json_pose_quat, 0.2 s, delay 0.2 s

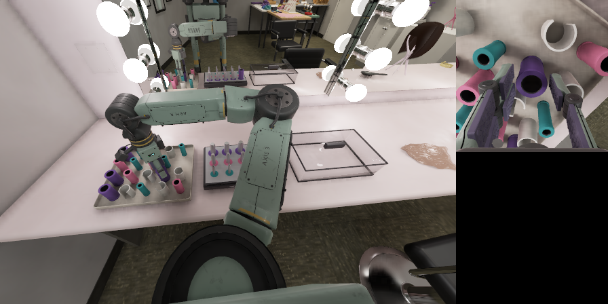R 580 209 71, 0 0 -100, -86 -50 0, 44. Base. Head -6 49. Camera 234 -8 534, 66 -7 -75, -10 -100 0
{"arm": {"position": [0.580, 0.209, 0.071], "rotation": [0.000, -0.867, 0.498, -0.002], "gripper": 0.044}, "base": [0.000, 0.000, 0.000], "head": [-0.099, 0.851]}

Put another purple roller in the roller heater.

{"arm": {"position": [0.580, 0.209, 0.059], "gripper": 0.032}}
